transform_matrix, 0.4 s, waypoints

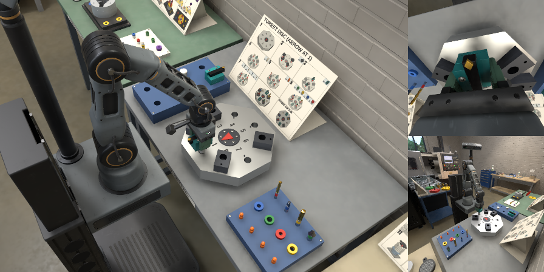R 329 -45 140, 0 0 -100, 0 100 0, 48. Base. Camera -91 -718 1153, 34 52 -78, 85 -52 2
matrix: -1.000 -0.003 -0.004 0.329 -0.003 1.000 -0.005 -0.045 0.004 -0.005 -1.000 0.140; gripper: 0.048
base: 0.000 0.000 0.000

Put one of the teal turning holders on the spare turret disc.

matrix: -1.000 -0.003 -0.003 0.329 -0.003 1.000 -0.006 -0.044 0.003 -0.006 -1.000 0.133; gripper: 0.038
